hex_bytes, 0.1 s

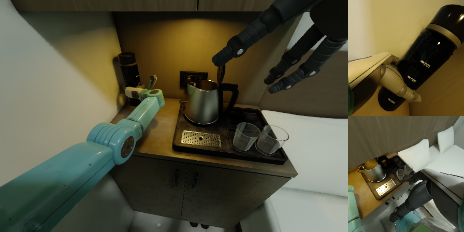R 111 68 185, -45 84 30, 88 38 27, 96, tips 15 -12 123, 21 105 124, 4 106 125. L -219 330 655, -20 22 96, 98 0 20, 90, tips 15 6 124, 21 -99 125, 4 -100 125. Camera 430, 0 63 78, 100 0 0

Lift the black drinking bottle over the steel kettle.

8008008008008008001CF8008AA82880079581B8007C780C8017F780E7FF7E380722C800800800800800800800800800
